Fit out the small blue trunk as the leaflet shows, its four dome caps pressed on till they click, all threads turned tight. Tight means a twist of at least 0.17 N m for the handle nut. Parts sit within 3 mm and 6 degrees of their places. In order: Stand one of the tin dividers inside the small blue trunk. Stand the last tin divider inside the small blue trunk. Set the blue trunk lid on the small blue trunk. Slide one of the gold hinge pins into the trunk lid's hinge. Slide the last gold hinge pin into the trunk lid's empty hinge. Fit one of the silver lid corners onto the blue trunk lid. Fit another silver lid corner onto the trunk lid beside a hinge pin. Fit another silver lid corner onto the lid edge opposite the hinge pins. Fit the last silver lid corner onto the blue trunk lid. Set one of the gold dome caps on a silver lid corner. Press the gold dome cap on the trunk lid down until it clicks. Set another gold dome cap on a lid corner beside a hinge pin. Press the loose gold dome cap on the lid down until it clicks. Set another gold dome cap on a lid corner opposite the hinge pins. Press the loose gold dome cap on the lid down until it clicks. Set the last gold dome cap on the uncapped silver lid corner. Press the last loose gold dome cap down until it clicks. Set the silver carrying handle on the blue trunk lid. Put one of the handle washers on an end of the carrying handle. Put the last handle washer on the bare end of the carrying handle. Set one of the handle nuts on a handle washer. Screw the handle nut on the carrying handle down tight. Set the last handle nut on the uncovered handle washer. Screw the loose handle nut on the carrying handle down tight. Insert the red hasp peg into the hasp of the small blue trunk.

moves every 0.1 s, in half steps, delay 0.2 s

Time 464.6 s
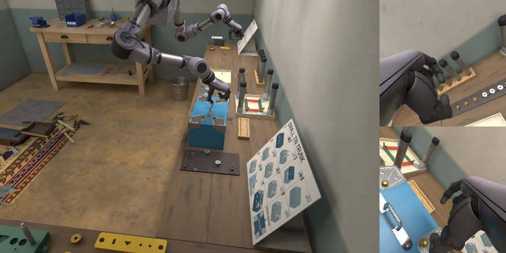C533 R535647532504600501595495530035t515513613i524581615m505544575r489540566l473538559e436569514 L579626724505600500400505504011t516472608i522435610m505457574r489460566l473462559e483619740

R503498494500496500500i499490499
Ri499495500
Ri499495500
hold
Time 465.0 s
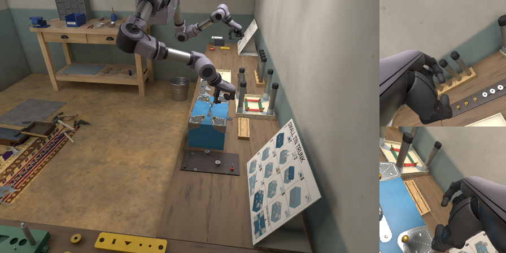C533 R538646528505600502592495538018t515523609i523569610m505544575r489540566l473538559e439568513 L579626724505600500400505504011t516472608i522435610m505457574r489460566l473462559e483619740

Rt501501500
Rt500502500 B500496500
Rt500503500 B500485500
Rt500501499i500497499m500500499 B500473500
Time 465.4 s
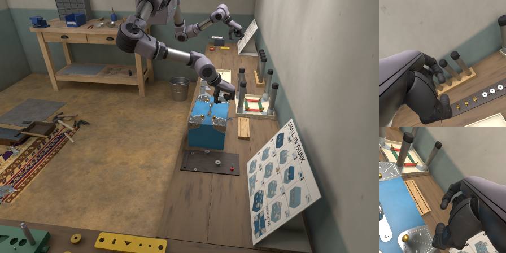C533 R538646528505600502592495538015t516525609i523565610m505544575r489540566l473538559e438568513 L579626724505600500400505504011t516472608i522435610m505457574r489460566l473462559e483619740

Rt500500499i500500499m500500499 B500468500
Rt500501500i500501500m500499500 B500474500
Rm500500501
hold
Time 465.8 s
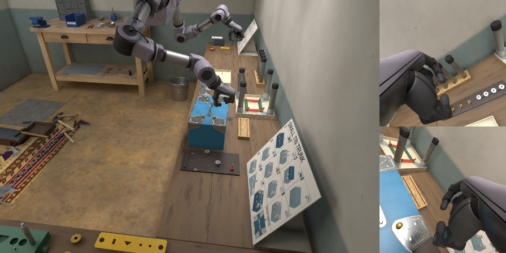C533 R536646516505600502592495538012t515526608i522564609m505544574r489540566l473538559e437568501 L577626712505600500400505504011t516472608i522435610m505457574r489460566l473462559e481619728

hold
hold
hold
hold
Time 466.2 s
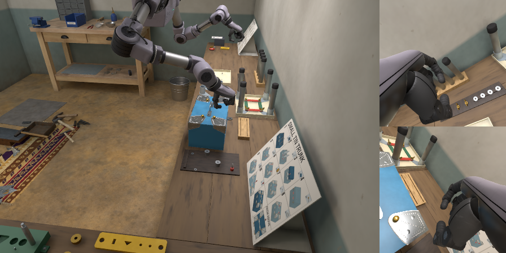C533 R536646516505600502592495538012t516528608i523565610m505543575r489540566l473538559e437568501 L577626712505600500400505504011t516472608i522435610m505457574r489460566l473462559e481619728

R494510483494496503500
R484522460489494506500
R474534441483488508500
R462544428479484511500
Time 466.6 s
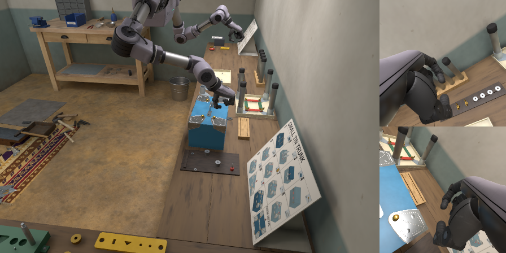C533 R535647513503600500592497540012t516528608i523565610m505543575r489540566l473538559e437568501 L577626712505600500400505504011t516472608i522435610m505457574r489460566l473462559e481619728

R454550430482478515500
R447554437484474516500
R441558449490468515500
R435564464496462515500
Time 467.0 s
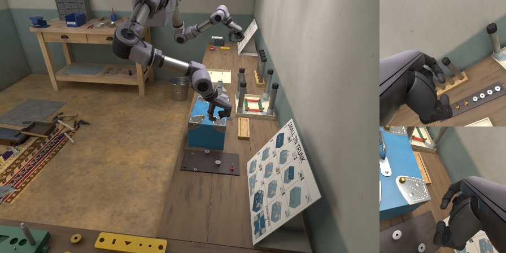C533 R526657497496599486585511551012t515528608i523565610m505543575r489540566l473538559e436573503 L577626712505600500400505504011t516472608i522435610m505457574r489460566l473462559e481619728

R436570487502458512500
R438578506509454509500
R449580523515456504500
R458580536518458498500
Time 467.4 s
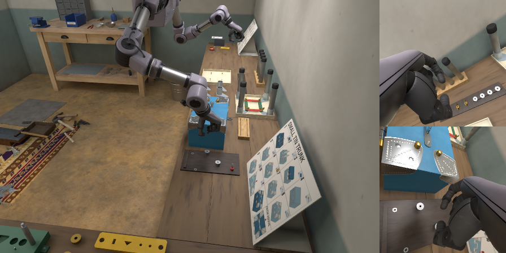C533 R512672491491598483565518574012t515528608i523565610m505543575r489540566l473538559e437585509 L577626712505600500400505504011t516472608i522435610m505457574r489460566l473462559e481619728

R466582545521460493500
R476578548521466491500
R486572534513478494500
R494562515506490497500
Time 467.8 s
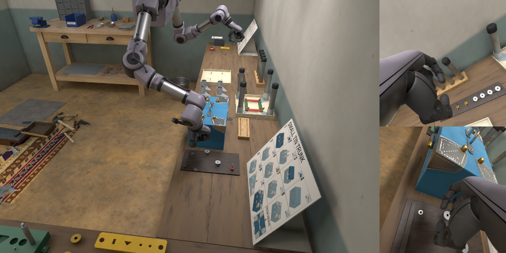C533 R504690500498600496540504592012t515528608i523565610m505543575r489540566l473538559e443601519 L577626712505600500400505504011t516472608i522435610m505457574r489460566l473462559e481619728

R499538506502496500500
hold
hold
R500500498
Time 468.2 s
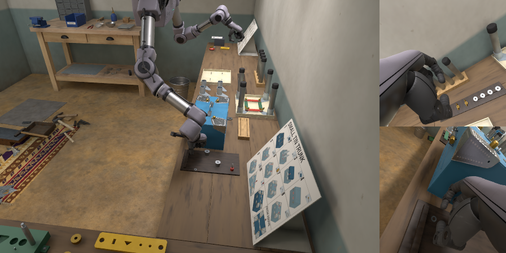C533 R503700504500600501533499594012t515528608i523565610m505543575r489540566l473538559e450606524 L577626712505600500400505504011t516472608i522435610m505457574r489460566l473462559e481619728

hold
R500502500
R496510503
R494518503498498498500
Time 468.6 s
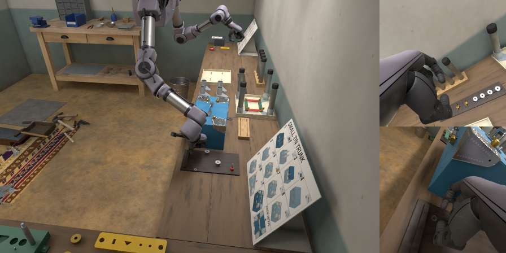C533 R503700504500600501533499594012t515528608i523565610m505543575r489540566l473538559e450606524 L577626712505600500400505504011t516472608i522435610m505457574r489460566l473462559e481619728

R496522503
R500520500
R502514498
R500510500
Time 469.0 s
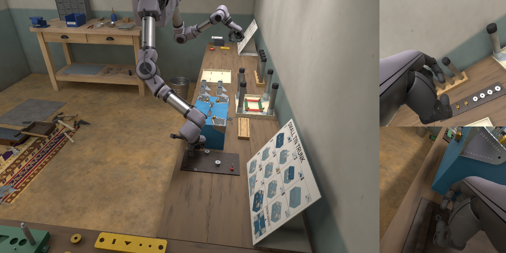C533 R502704504500600500532500595012t515528608i523565610m505543575r489540566l473538559e453608526 L577626712505600500400505504011t516472608i522435610m505457574r489460566l473462559e481619728

hold
Ri500499500
Ri500499501
hold
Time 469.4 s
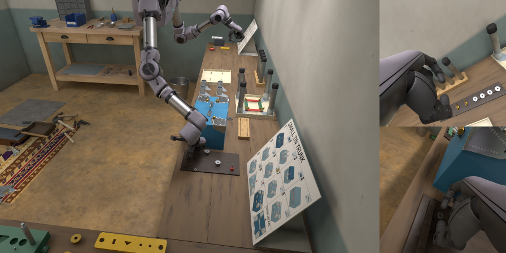C533 R502706504501600500532500595012t516528608i523565609m505543575r489540566l473538559e455608527 L577626712505600500400505504011t516472608i522435610m505457574r489460566l473462559e481619728

Rt500501501i500499501
Rt500504501i500496501
hold
Rt500504500i500495500
Ri500495500
Rt500502500i500495500
Rt500502501i500496501
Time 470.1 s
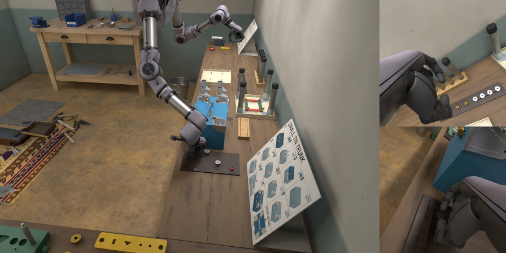C533 R502706504500600500532500595005t516532608i522560609m505543575r489540566l473538559e454609527 L577626712505600500400505504011t516472608i522435610m505457574r489460566l473462559e481619728

Rt500503501i500496501
Ri500496501
Rt500501500i500498500
Rt500501499i500498499m500500499
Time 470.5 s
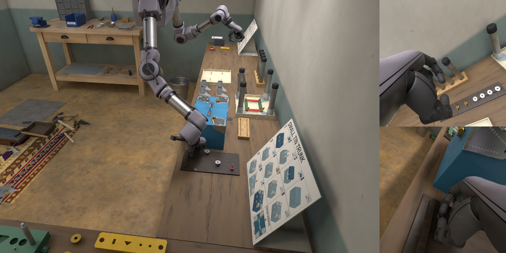C533 R502705504500600500532500595000t516534608i522555610m505543575r489540566l473538559e454608527 L577626712505600500400505504011t516472608i522435610m505457574r489460566l473462559e481619728

Rt500503498i500497497m500500497r500500497l500500498
Ri500497498
Rt501505499i500496498m500500497r500500497l500500497
Rt501504499m500500497r500500497
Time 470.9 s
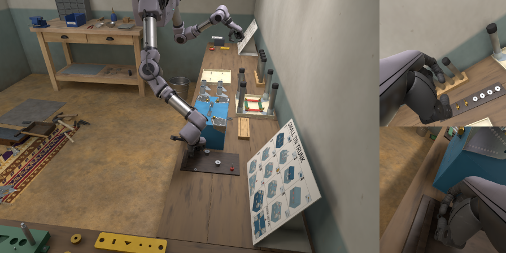C533 R502706504500600500532500595000t515534608i522554609m505544573r489540564l473538558e454609527 L577626712505600500400505504011t516472608i522435610m505457574r489460566l473462559e481619728

hold
Rm500500497r500500497l500500498
hold
R498496500m500500497r500501498l500501498
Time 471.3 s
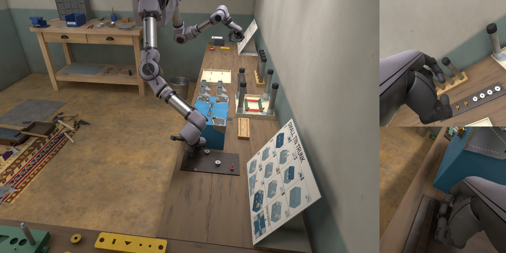C533 R502706504500600500532500595000t515534608i522554609m505544569r489540560l473538555e454609527 L577626712505600500400505504011t516472608i522435610m505457574r489460566l473462559e481619728

R498486500
R500468500m500500497r500501499l500501498
R501448496500502502500
R504428481497510508500
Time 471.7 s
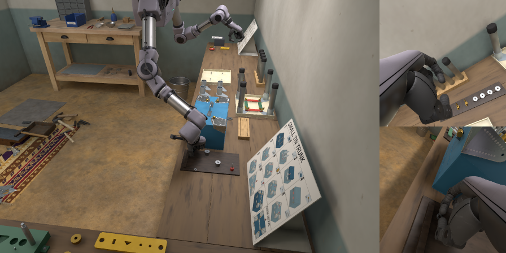C533 R502702504500600500532500595000t515534608i522554609m505544566r488541558l473539553e450607525 L577626712505600500400505504011t516472608i522435610m505457574r489460566l473462559e481619728

R508416467494518515500
R516410457489526524500
R525416458486534528500
R537420475482540529500
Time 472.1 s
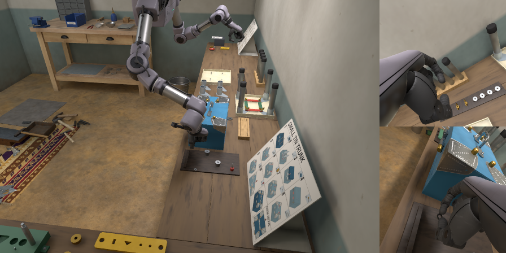C533 R503685498489599495543509590000t515534608i522554609m505544565r488542558l473539552e442597516 L577626712505600500400505504011t516472608i522435610m505457574r489460566l473462559e481619728

R544430496479544523500
R549442522478546515500
R556450541477548507500
R561462560479548497500
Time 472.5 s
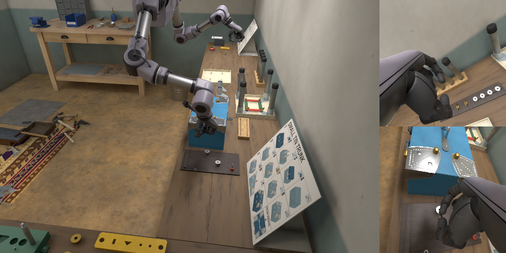C533 R512669496469594487565531569000t515534608i522554609m505544564r488542558l473539552e442591512 L577626712505600500400505504011t516472608i522435610m505457574r489460566l473462559e481619728

R559470575482548486500
R551472582489548477500
R543474581494546473500
R528476575498546470500
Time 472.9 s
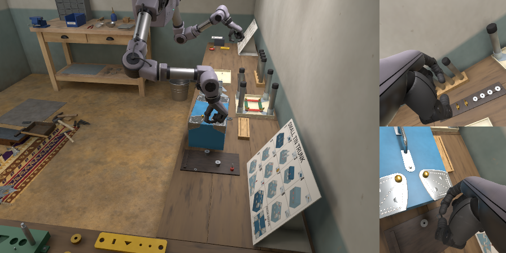C533 R524661511472595486588532537000t515534608i522554609m505544564r488542558l473539552e438597517 L577626712505600500400505504011t516472608i522435610m505457574r489460566l473462559e481619728

R516478573502546469500
R497484565506546469500
R479496555508544473500
R453516541509542479500
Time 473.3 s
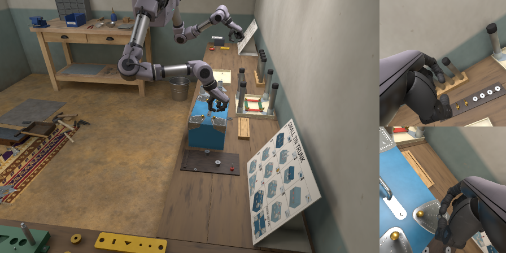C533 R529656527490599493599510504000t515534608i522554609m505544564r488542558l473539552e428605528 L577626712505600500400505504011t516472608i522435610m505457574r489460566l473462559e481619728

R441534528508536487500
R460546520505522495500
R490548515
R505530509
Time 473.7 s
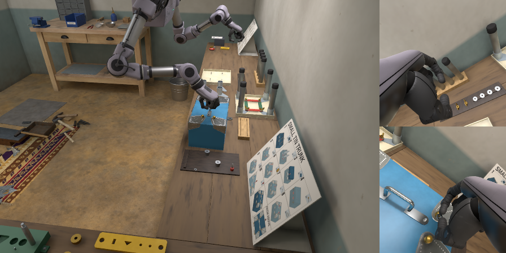C533 R520662534500600500598500479000t515534608i522554609m505544564r488542558l473539552e415608541 L577626712505600500400505504011t516472608i522435610m505457574r489460566l473462559e481619728

hold
hold
hold
R506506503
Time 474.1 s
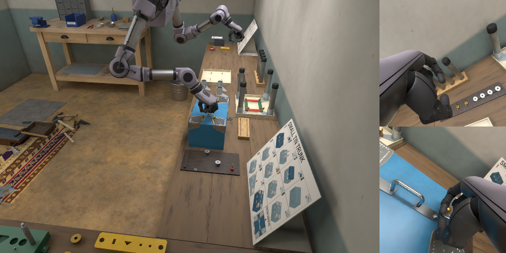C533 R520666535500600500598500478000t515534608i522554609m505544564r488542558l473539552e415611546 L577626712505600500400505504011t516472608i522435610m505457574r489460566l473462559e481619728

R511510505
R509510505
R502508502
R500508500
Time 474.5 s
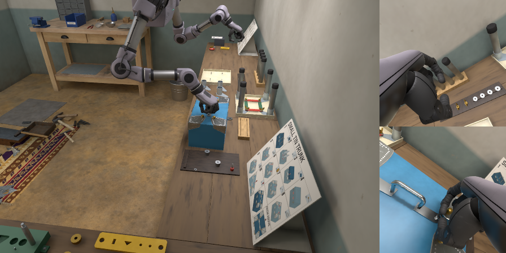C533 R522667536500600500598500479000t515534608i522554609m505544564r488542558l473539552e417613549 L577626712505600500400505504011t516472608i522435610m505457574r489460566l473462559e481619728

R500508500
hold
R500502500
hold
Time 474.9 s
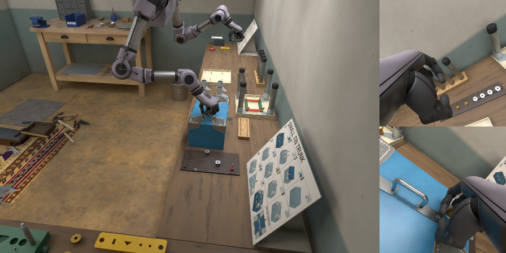C533 R522669536500600500598500479000t515534608i522554609m505544564r488542558l473539552e417614550 L577626712505600500400505504011t516472608i522435610m505457574r489460566l473462559e481619728

hold
R500502500
hold
R500502500
hold
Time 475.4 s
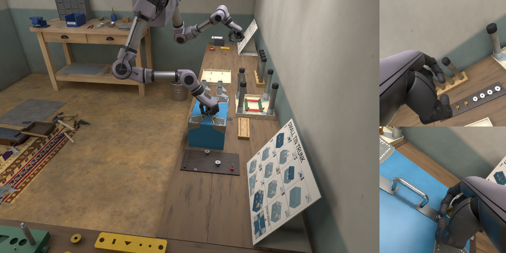C533 R522669536500600500598500479000t515534608i522554609m505544564r488542558l473539552e417614551 L577626712505600500400505504011t516472608i522435610m505457574r489460566l473462559e481619728

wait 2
Rt501502499i500498499
Rt500501500i500499500
Rt500499500i500501500
hold
Rt500498500i500502500
